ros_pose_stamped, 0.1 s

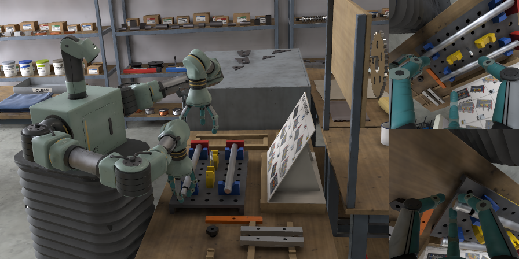R 368 65 87, -4 12 -99, -33 94 13, 29, tips 0 -29 146, 18 7 150, -18 7 149. L 352 252 260, 0 0 -100, -34 94 0, 103, tips 0 60 147, 52 -30 146, -51 -30 147. Base. Camera 1135 -1168 867, -46 81 -35, 88 47 -7
right_pose: {position: {x: 0.3677, y: 0.0652, z: 0.0872}, orientation: {x: 0.166, y: -0.984, z: -0.062, w: 0.009}}
right_gripper: {position: 0.0289}
right_thumb: {thumb_x: 0.0000, thumb_y: -0.0286, thumb_z: 0.1464}
right_index: {index_x: 0.0181, index_y: 0.0066, index_z: 0.1496}
right_middle: {middle_x: -0.0180, middle_y: 0.0073, middle_z: 0.1493}
left_pose: {position: {x: 0.3516, y: 0.2525, z: 0.2603}, orientation: {x: 0.173, y: -0.985, z: 0.002, w: 0.002}}
left_gripper: {position: 0.1031}
left_thumb: {thumb_x: 0.0000, thumb_y: 0.0597, thumb_z: 0.1466}
left_index: {index_x: 0.0515, index_y: -0.0296, index_z: 0.1465}
left_middle: {middle_x: -0.0514, middle_y: -0.0300, middle_z: 0.1467}
base: {forward: 0.0000, left: 0.0000, turn_left: 0.000}

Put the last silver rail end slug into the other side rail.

right_pose: {position: {x: 0.3675, y: 0.0695, z: 0.0880}, orientation: {x: 0.166, y: -0.984, z: -0.062, w: 0.009}}
right_gripper: {position: 0.0144}
right_thumb: {thumb_x: 0.0000, thumb_y: -0.0282, thumb_z: 0.1465}
right_index: {index_x: 0.0064, index_y: 0.0047, index_z: 0.1457}
right_middle: {middle_x: -0.0069, middle_y: 0.0048, middle_z: 0.1455}
left_pose: {position: {x: 0.3515, y: 0.2526, z: 0.2603}, orientation: {x: 0.173, y: -0.985, z: 0.001, w: 0.002}}
left_gripper: {position: 0.1034}
left_thumb: {thumb_x: 0.0000, thumb_y: 0.0594, thumb_z: 0.1467}
left_index: {index_x: 0.0511, index_y: -0.0298, index_z: 0.1464}
left_middle: {middle_x: -0.0514, middle_y: -0.0306, middle_z: 0.1466}
base: {forward: -0.0001, left: -0.0001, turn_left: 0.000}
